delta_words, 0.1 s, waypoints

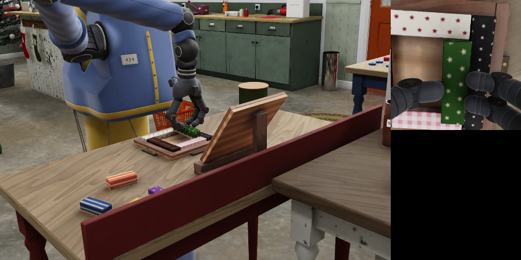R -48 470 1446, -5 100 5, 76 1 65, 24, tips 0 -25 159, 15 21 160, -15 21 160. Base. Camera 524, -1 32 95, 100 4 0

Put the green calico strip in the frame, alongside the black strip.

R left 1 down 7 away 2 tipnear 3 tipright 3 close 15t500509496i500492496m500492496 B500500500
